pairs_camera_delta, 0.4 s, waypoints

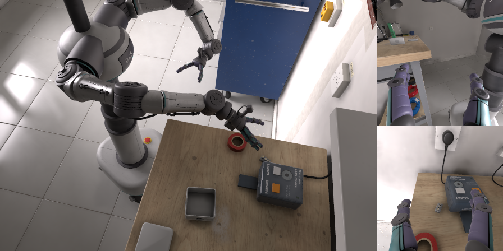R 207 25 828, 84 52 18, -27 67 -69, 83, tips 0 -50 96, 8 49 97, -8 49 97. L 2 -196 1099, -55 74 -40, -83 -40 40, 83, tips 0 50 96, 8 -49 97, -8 -49 97. Camera 1732, 0 -55 -84

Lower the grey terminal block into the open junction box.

R: position x=+1 y=+21 z=+32 thumb thumb_x=+0 thumb_y=+0 thumb_z=+0 index index_x=+0 index_y=+0 index_z=+0 middle middle_x=+0 middle_y=+0 middle_z=+0 | L: position x=-1 y=+20 z=+31
